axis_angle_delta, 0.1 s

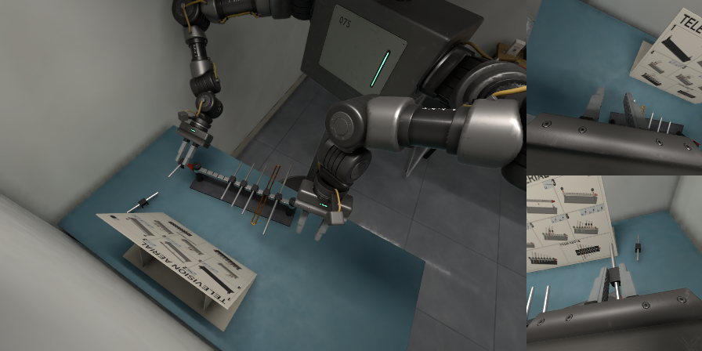R 587 -229 157, 78 30 -54, 36 -93 0, 18. L 491 241 310, 30 16 -94, 49 -87 0, 34. Base. Camera 745 313 861, -40 -39 -83, -77 63 8

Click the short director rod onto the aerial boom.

right position: -4.0 4.3 0.6; rotation: 0.00 0.01 1.00 4.0; gripper: 0.0
left position: 0.0 0.0 0.0
base: 0.0 0.0 0.0
